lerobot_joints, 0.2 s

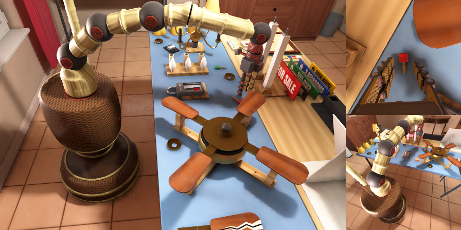R joints -2 47 17 36 0 79 43, 836 28 840, 1 0 -100, -65 -76 0, 44. Torso joints 15. Base. Camera 631 -885 1530, -10 71 -70, 99 15 2
{"j1.pos": -1.9, "j2.pos": 47.4, "j3.pos": 16.9, "j4.pos": 36.2, "j5.pos": 0.0, "j6.pos": 78.8, "j7.pos": 42.6, "grip.pos": 34, "t1.pos": 15.4, "forward.pos": 0.0, "left.pos": 0.0, "turn_left.pos": 0.0}

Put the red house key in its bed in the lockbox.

{"j1.pos": -1.8, "j2.pos": 47.4, "j3.pos": 18.6, "j4.pos": 37.4, "j5.pos": 0.5, "j6.pos": 75.7, "j7.pos": 43.1, "grip.pos": 34, "t1.pos": 15.4, "forward.pos": 0.1, "left.pos": 0.0, "turn_left.pos": 0.0}
